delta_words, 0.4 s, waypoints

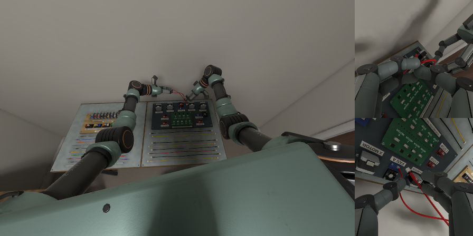R 82 631 515, -46 88 -7, -65 -39 -66, 23, tips 0 -21 145, 12 19 147, -12 20 147. L -44 579 550, 78 47 41, 61 -44 -66, 0, tips 0 9 129, 12 0 131, -12 0 131. Base. Camera 812, 0 86 51, 100 0 0

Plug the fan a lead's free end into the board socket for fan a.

R left 14 down 11 near 11 tipnear 1 cw 4 tipright 15 open 1t500500500i500500500m500501500 L right 1t500486489i500513490m500513491 B500500500
